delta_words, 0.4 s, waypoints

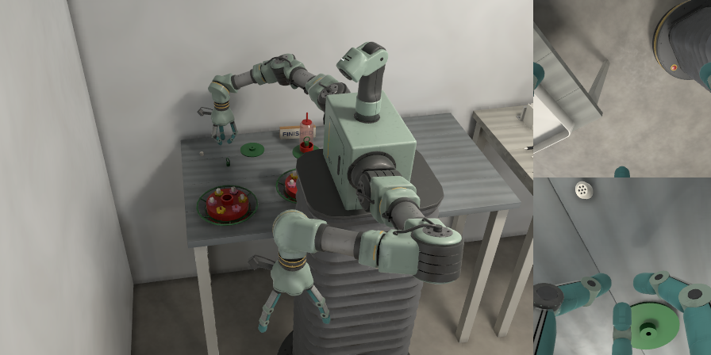R -196 1289 1935, -1 100 0, 69 1 72, 25, tips 0 -20 147, 18 10 147, -18 10 147. L 36 1033 858, -1 100 0, -15 0 99, 142, tips 0 82 147, 71 -41 147, -71 -41 147. Base. Camera 1352, -1 61 79, 100 2 0

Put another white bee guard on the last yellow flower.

R left 10 down 4 near 2 tipaway 1 open 1i500500500m501500500 L left 12 down 4 near 2 tipaway 0 B569501501
